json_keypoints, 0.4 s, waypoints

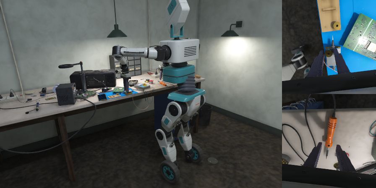R 425 -227 77, 36 -14 -92, 37 93 0, 46. L 458 261 48, 0 0 -100, 98 -19 0, 31. Base. Camera -920 1299 566, 71 -63 -31, -67 -74 -4
{"right": {"points": [382.1, -210.1, 188.4, 412.5, -257.5, 77.4, 436.9, -196.2, 77.5]}, "left": {"points": [457.8, 261.7, 168.0, 483.2, 256.3, 48.1, 432.8, 265.9, 47.9]}, "base": [0.0, 0.0, 0.000]}

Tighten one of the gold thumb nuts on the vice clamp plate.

{"right": {"points": [381.9, -209.8, 188.4, 412.4, -257.2, 77.5, 436.8, -196.0, 77.6]}, "left": {"points": [457.1, 261.7, 168.1, 477.4, 278.3, 48.2, 438.5, 244.9, 48.0]}}
